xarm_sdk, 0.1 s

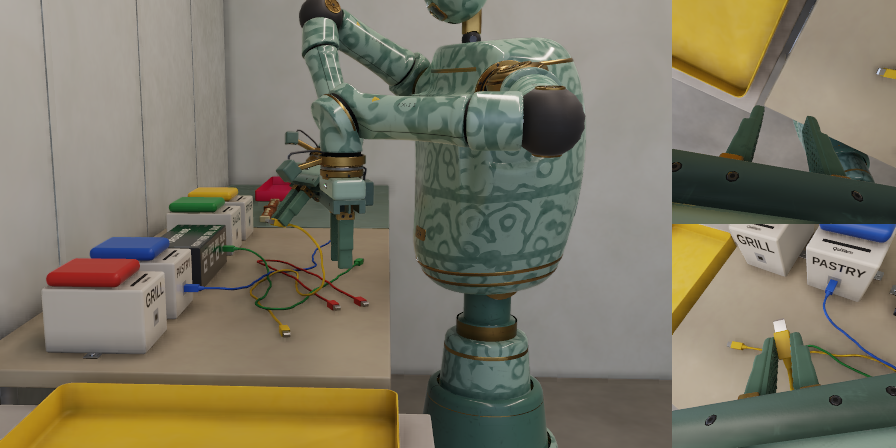R 435 24 182, 65 29 -70, 39 -92 -1, 15. L 394 378 184, 1 0 -100, -1 -100 0, 42. Base. Camera 631 1486 443, -20 -96 -18, -98 20 0
right.set_servo_cartesian([435.2, 23.8, 182.4, -179.1, -45.4, 22.5])
right.set_gripper_position(113)
left.set_servo_cartesian([394.3, 378.2, 183.9, 179.9, -0.4, -0.4])
left.set_gripper_position(324)
base.move(0.0, 0.0, 0.0)

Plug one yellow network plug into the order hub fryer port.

right.set_servo_cartesian([439.4, -10.1, 179.4, -179.5, -42.9, 13.3])
right.set_gripper_position(0)
left.set_servo_cartesian([394.2, 378.2, 183.8, 179.9, -0.4, -0.4])
base.move(0.3, 0.0, 0.0)
